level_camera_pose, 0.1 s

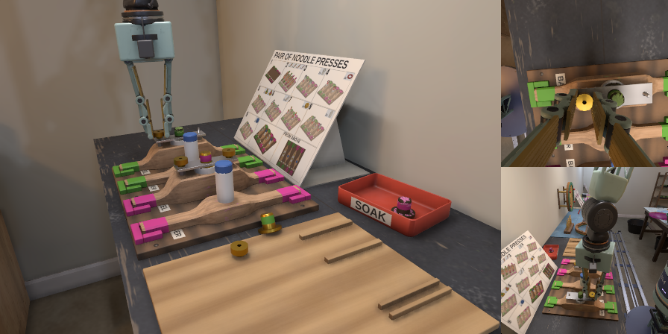R -236 229 855, 0 100 0, 98 0 21, 25. Camera 329, -1 37 93, 100 3 0
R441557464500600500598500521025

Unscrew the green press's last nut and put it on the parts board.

R441557464500600500584500554016
